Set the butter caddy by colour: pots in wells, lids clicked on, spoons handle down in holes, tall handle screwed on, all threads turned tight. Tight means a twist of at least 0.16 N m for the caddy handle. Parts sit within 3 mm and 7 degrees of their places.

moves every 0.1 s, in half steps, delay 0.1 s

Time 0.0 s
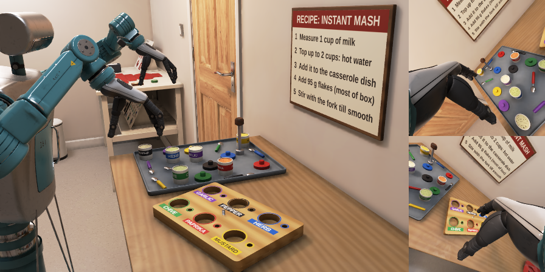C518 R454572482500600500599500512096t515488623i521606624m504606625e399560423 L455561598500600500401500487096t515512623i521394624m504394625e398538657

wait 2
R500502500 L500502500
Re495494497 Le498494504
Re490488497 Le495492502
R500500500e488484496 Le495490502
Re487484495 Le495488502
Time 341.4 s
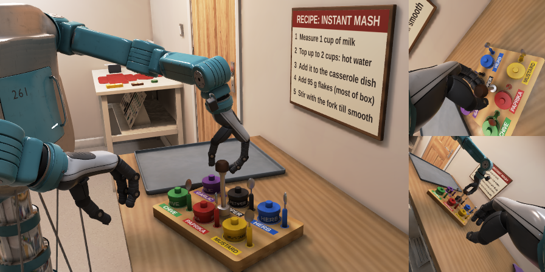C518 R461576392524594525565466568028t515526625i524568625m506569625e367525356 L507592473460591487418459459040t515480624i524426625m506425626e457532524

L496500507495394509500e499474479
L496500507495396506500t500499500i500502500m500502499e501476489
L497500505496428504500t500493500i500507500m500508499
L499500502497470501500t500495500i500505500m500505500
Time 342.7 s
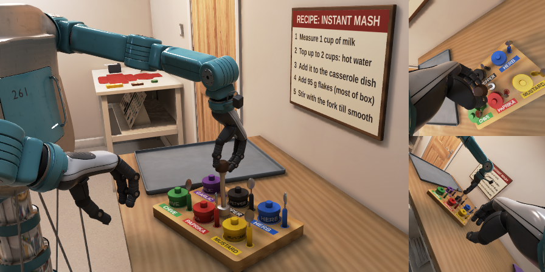C518 R461576392524594525565466568028t515526625i524568625m506569625e367525356 L507592473454588487420453462030t516475624i523430625m506431624e457528521

L501500489500622500500e500492500
L498500490500622500500e501492503
L496500491500622500500e500498504
L493500492500622500500e500504504
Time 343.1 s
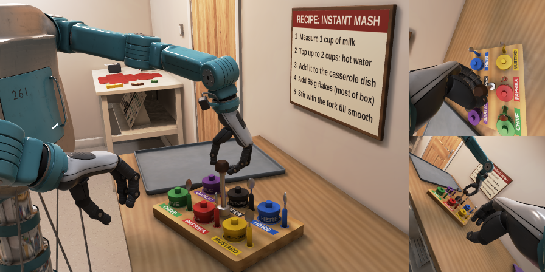C518 R461576392524594525565466568028t515526625i524568625m506569625e367525356 L507592472459588523417453530030t516475624i523430625m506430625e457527521

L491500495500620500500e500504504
L490500497499620502500
L489500499499622502500
L490500502500622500500
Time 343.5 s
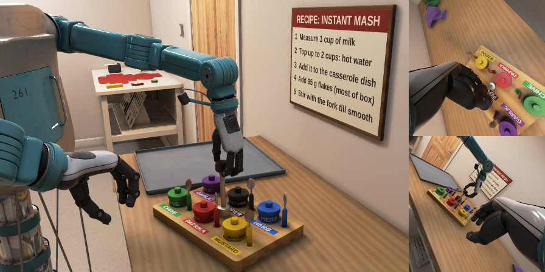C518 R461576391524594525565466568028t515526625i524568625m506569625e367525356 L506592472497588547480453586030t516475624i523429625m506430625e457528521

L489500504500622500500
L490500506500620500500
L492500507502620501500
L494500508502622501500
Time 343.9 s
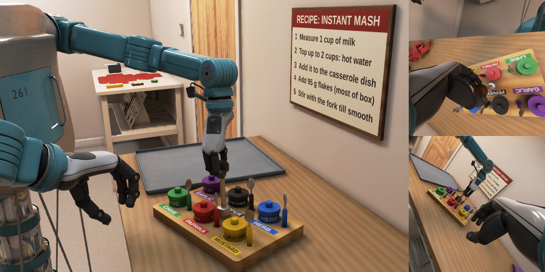C518 R461576391524594525565466568028t515526625i524568625m506569625e367525356 L506592472531588535546454576030t516475624i523429625m506430625e457529522

L497500510502622501500e499490497
L498500513500622500500
L501500512500620500500
L504500511502620501500
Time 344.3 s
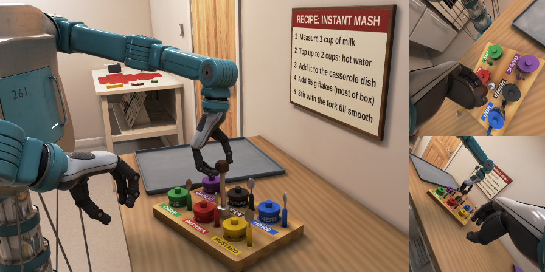C518 R461576391524594525565466568028t515526625i524568625m506569625e367525356 L506592473547588498588453512030t516475624i523430625m506430625e457528522

L504500509502618501500
L504500506500582500500
L503500504500534500500
hold
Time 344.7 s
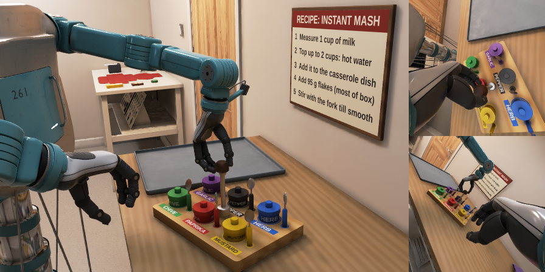C518 R461576391524594525565466568028t515526625i524568625m506569625e367525356 L506592473535588469575454453030t516475624i523430625m506430625e457528522

hold
Lt500488497i500507499m500506499
Lt500495499i500503499m500502499
Lt500501500i500499500m500499500
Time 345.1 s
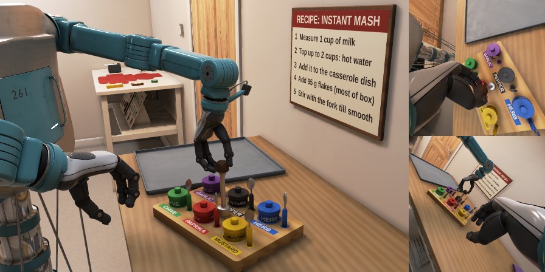C518 R461576391524594525565466568028t515526625i524568625m506569625e367525356 L506592473535588469575454453032t515476624i524429625m506430625e457528521

Lt500501500
Lt500502500i500498500m500498500
L500500500t500502500i500498500m500498500
Lt500502500i500498500m500498500
L500500500500502500500i499500500
L500500500500498500500t500502500
L497500496500460500500t500502500i500499500
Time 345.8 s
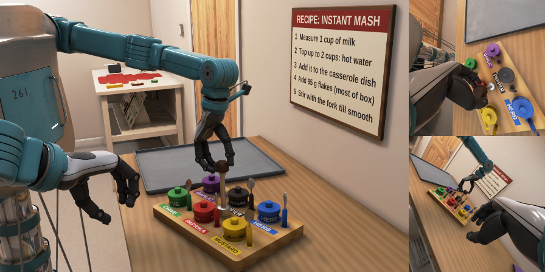C518 R461576392524594525565466568028t515526625i524568625m506569625e367525356 L506592473535588469575454452037t515479624i523427625m506427625e457528522

L497502492500414500500i501499500m500499500
L496502489500388500500e498498499
L498500490500380500500
L500498491500380500500
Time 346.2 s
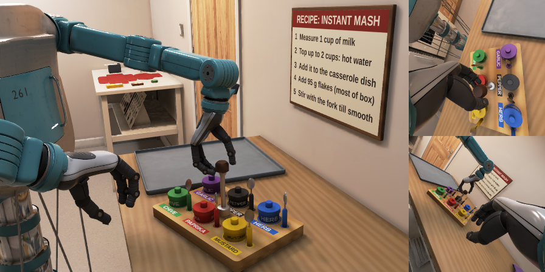C518 R461576391524594525565466568028t515526625i524568625m506569625e367525356 L506592473547588496588453505039t515480624i524426625m506426625e457528521

L502500492500380500500
L504502493500380500500
L505500494500380500500
L507500495498380499500
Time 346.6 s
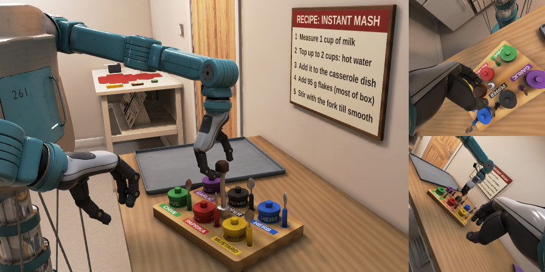C518 R461576392524594525565466568028t515526625i524568625m506569625e367525356 L506592473529588537544453577039t515480624i524426625m506426625e456529521

L509500496498380499500
L510500498500380500500e500492500
L509500500500380500500e503490499
L511500501500378500500
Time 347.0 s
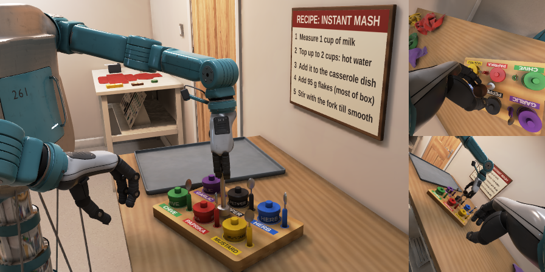C518 R461576391524594525565466568028t515526625i524568625m506569625e367525356 L506592472490588547469453582039t515480624i524426625m506426625e457528521

L509500505498378499500
L506500505498380499500
L505500507500380500500
L505500507500380500500
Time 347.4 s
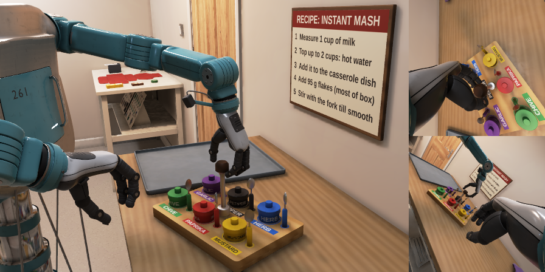C518 R461576392524594525565466568028t515526625i524568625m506569625e367525356 L507592473461588526420453537039t515480624i524426625m506426625e457528521

L503500508501380498500
L500500509501380498500e501496503
L497500510500380500500e502494501
L495500509500380500500
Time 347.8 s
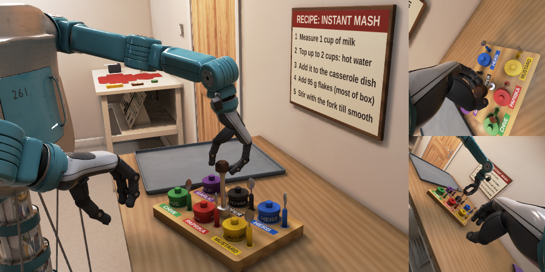C518 R461576392524594525565466568028t515526625i524568625m506569625e367525356 L507592473455588487420454461039t515480624i524426625m506426625e457528521

L494500508500382500500t500499500i500501500m500501500
L496500504500418500500t500493500i500507500m500507500
L499500502500466500500t500492500i500508500m500508500
Lt500496500i500501500m500501500
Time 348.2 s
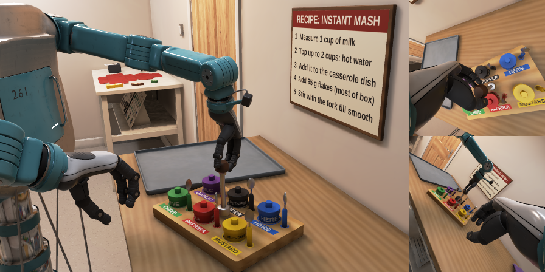C518 R461576392524594525565466568028t515526625i524568625m506569625e367525356 L507592473474588461463453420033t515477624i524430625m506430625e457529522

Lt501491498i499502499m500501499
Lt502485496i499505498m500504498
L500502500500504500500m500506498
L503502499500540500500t502486497i499508499m500508498
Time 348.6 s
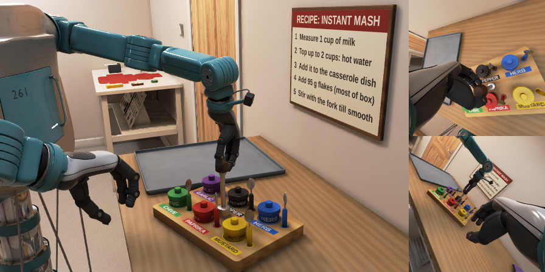C518 R461576391524594525565466568028t515526625i524568625m506569625e367525356 L507592473474588461463453420030t515475624i524429625m506430625e457529521

L504502496500586500500
L506500492500612500500
L505500489500620500500t500485496i499508498m500506498
L501502489500622500500
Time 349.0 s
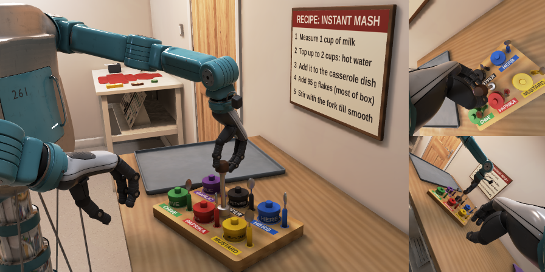C518 R461576392524594525565466568028t515526625i524568625m506569625e367525356 L507592473456588483423453456030t516475624i524430625m506431625e457528521

L498502490500620500500e501494503
L496500489500620500500
L496500491500620500500
L493502492500620500500t499486496
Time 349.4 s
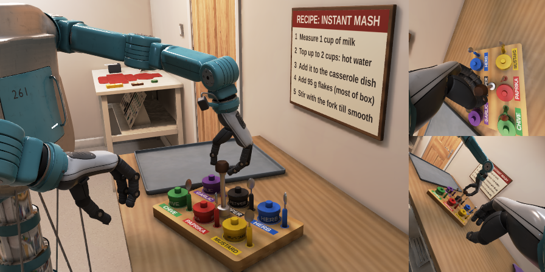C518 R461576392524594525565466568028t515526625i524568625m506569625e367525356 L507592472459588524417453531029t516475624i524430625m506431625e456528521

L491502495500620500500
L490500497499622502500
L489500499499622502500
L490500502500620500500
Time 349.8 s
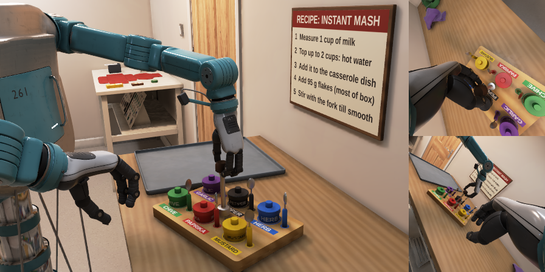C518 R461576391524594525565466568028t515526625i524568625m506569625e367525356 L506592472493588546472454584029t515475624i524430625m506430625e456529521

L491500504502620501500e500494500
L492500507502620501500e501494498
L494500508502620501500e498496499
L495500511500620500500
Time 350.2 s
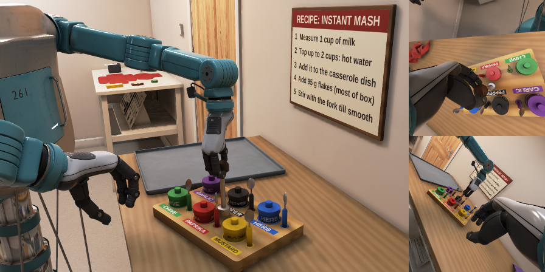C518 R461576391524594525565466568028t515526625i524568625m506569625e367525356 L506592472531588535547453575029t515475624i524430625m506430625e457529522

L496500512500620500500
L499500511500620500500
L502500510503620499500
L504500511503622499500
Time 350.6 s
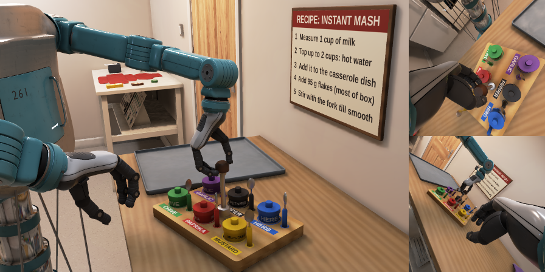C518 R461576391524594525565466568028t515526625i524568625m506569625e367525356 L506592473547588498588454512029t515474624i524430625m506430625e457529522

L504500509500618500500
L504500506500580500500
L503500504501534498500
hold
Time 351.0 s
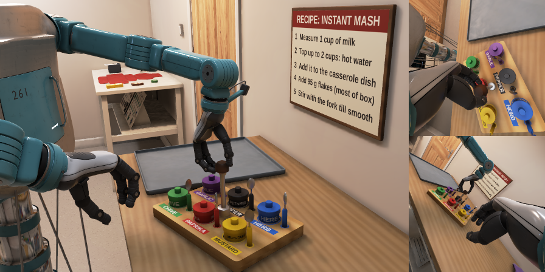C518 R461576392524594525565466568028t515526625i524568625m506569625e367525356 L506592473535588469575453453030t515475624i524430625m506430625e457529522

L500500500500500500500
hold
hold
Lt500488498i499507499m500505499
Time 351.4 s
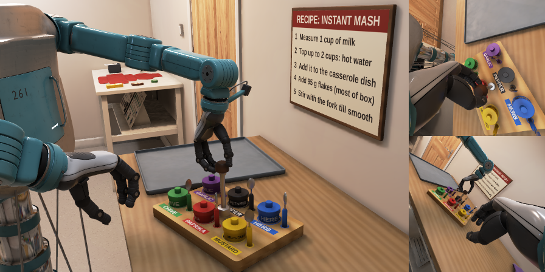C518 R461576392524594525565466568028t515526625i524568625m506569625e367525356 L506592473535588469575454453032t515476624i524429625m506429625e457528522

Lt500495499i500503499m500502499
Lt500501500i500499500m500499500
hold
Lt500501500i500498500m500498500
Lt500502500i500498500m500498500
Lt500502500i500498500m500497500
Lm500499500
L500500500500498500500t500502500m500499500
L499500497500462500500
L497502492500414500500e497496496
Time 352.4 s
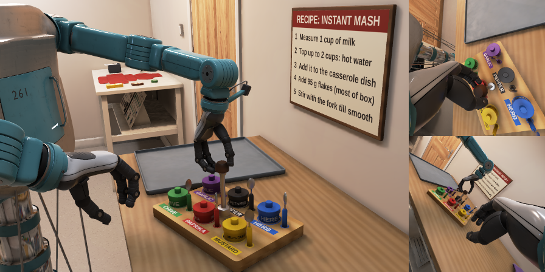C518 R461576392524594525565466568028t515526625i524568625m506569625e367525356 L506592473540588476582453468038t515480624i524426625m506426625e457529522

L496502489500388500500t500501500i500499500
L498500490500382500500
L500500491500380500500
L502500492500380500500
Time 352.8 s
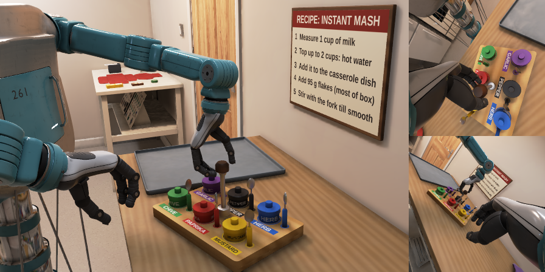C518 R461576392524594525565466568028t515526625i524568625m506569625e367525356 L506592473546588511582453533039t515480624i524426625m506426625e457529521

L504500493500380500500
L505500494500380500500
L507500495498382499500e504496502
L509500496498382499500e503492504
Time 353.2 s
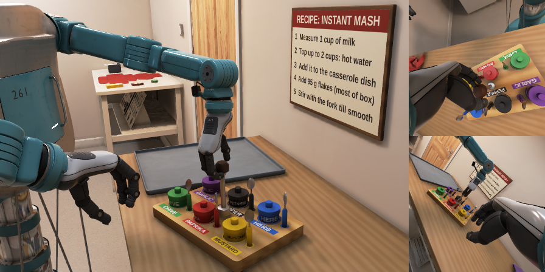C518 R461576391524594525565466568028t515526625i524568625m506569625e367525356 L506593472521588542527453584039t515480624i524426625m506426625e456529521

L510500498498380499500e504496502
L509500500500380500500e502498501
L510500503500382500500e502498501
L510500503498382499500e502496501
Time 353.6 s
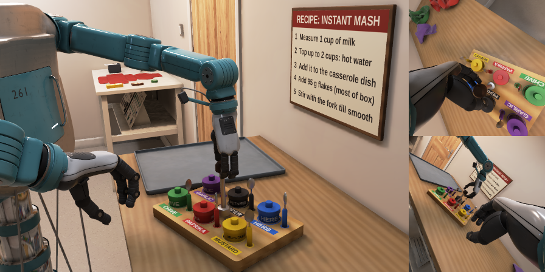C518 R461576392524594525565466568028t515526625i524568625m506569625e367525356 L506593473481588544453453575039t515480624i524426625m506426625e457528521

L509500505498380499500e502496501
L505500507500380500500
L503500508500380500500
L503500508500380500500
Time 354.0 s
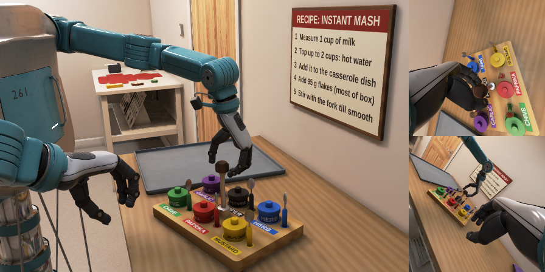C518 R461576392524594525565466568028t515526625i524568625m506569625e367525356 L507592473455588514412453512039t515480624i524426625m506426625e457528521

L502500510500380500500
L498500508500382500500
L495500509501382498500
L494500508501384498500t501499500i500501500m500501500e502502501
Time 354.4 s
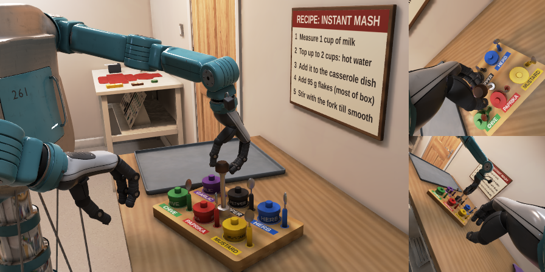C518 R461576391524594525565466568028t515526625i524568625m506569625e367525356 L507592473461588474435453440039t515480624i524426625m506426625e457529521

L496500504500420500500t501493500i500507500m500507500e501496498
L497500501500466500500i500508500m500508500
Lt500496500i499502500m500501500
Lt501491498i499502499m500502498
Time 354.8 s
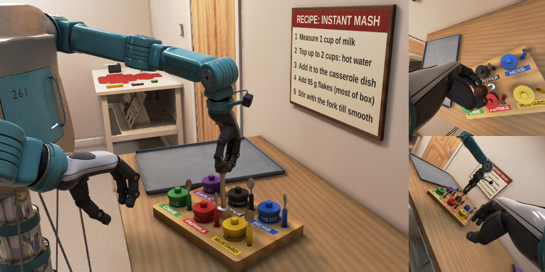C518 R461576392524594525565466568028t515526625i524568625m506569625e367525356 L507592473473588462460454421032t515477624i524430626m506430626e457528522

Lt501485496i499505498m500505497
L500500500500504500500m500506498
L504500497500540500500t501486497i499508499m500507499
L507500495500584500500m500507498
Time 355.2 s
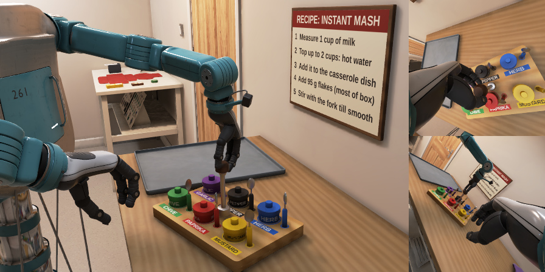C518 R461576392524594525565466568028t515526625i524568625m506569625e367525356 L507592473468588465451453426030t516475624i524429625m506430625e457528522

L506500492500612500500m500507498
L505500491500620500500i499508498
L501500489500620500500
L498500490500618500500
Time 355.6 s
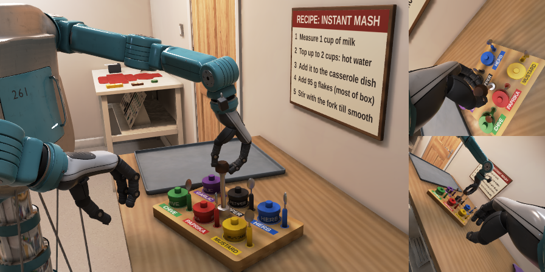C518 R461576392524594525565466568028t515526625i524568625m506569625e367525356 L507592473453588501413453487030t516475624i524430625m506430625e457528521

L496500491500620500500
L496500491500620500500e502496501
L493500492500620500500e502496501
L491500495500618500500e501502503
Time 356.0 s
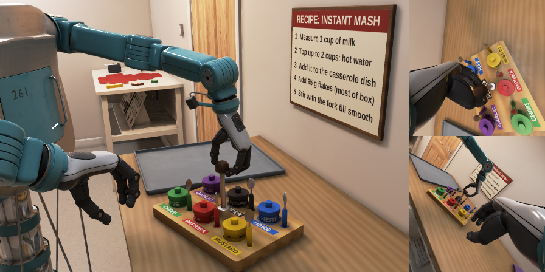C518 R461576392524594525565466568028t515526625i524568625m506569625e367525356 L507592472471588537434453559030t516475624i524430625m506430625e457528521

L490500497499618502500e499504502
L489500499499620502500e500502500
L490500502500620500500
L491500504500620500500
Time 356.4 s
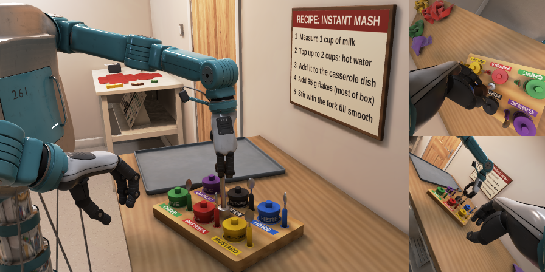C518 R461576391524594525565466568028t515526625i524568625m506569625e367525356 L506592472509588546502454589030t516475624i524429625m506430625e457529521

L490500506502620501500
L492500507502618501500
L495500511500618500500
L496500512500620500500
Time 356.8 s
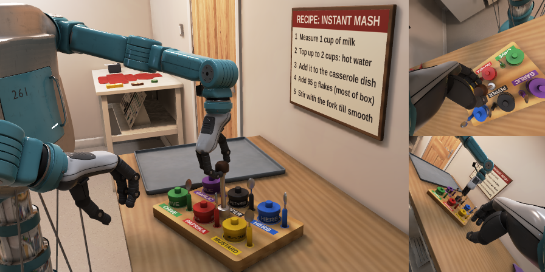C518 R461576391524594525565466568028t515526625i524568625m506569625e367525356 L506592472541588523569454555030t516475624i524429625m506430625e457529522

L499500511502620501500e499490497
L501500512503620499500e502490496
L504500511501620498500e502494501
L505500512500616500500
